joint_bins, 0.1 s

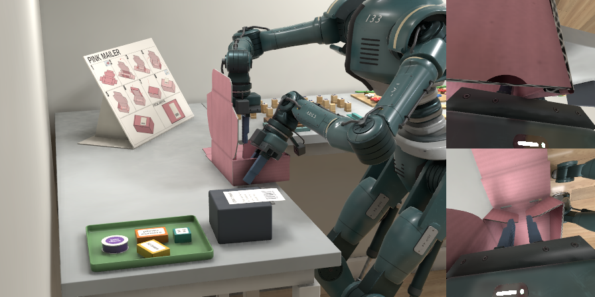R joints 77 30 -86 104 78 -90 -19, 430 -87 866, 2 0 -100, -100 -3 -2, 25. L joints 51 32 -79 117 17 -93 76, 461 103 822, 62 10 -78, -1 99 11, 26. Torso joints 362. Base. Camera 927 1766 1384, -23 -93 -27, -97 24 -2

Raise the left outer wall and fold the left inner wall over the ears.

128 128 128 128 128 128 128 58 132 130 139 138 143 123 125 73 128 128 128 128
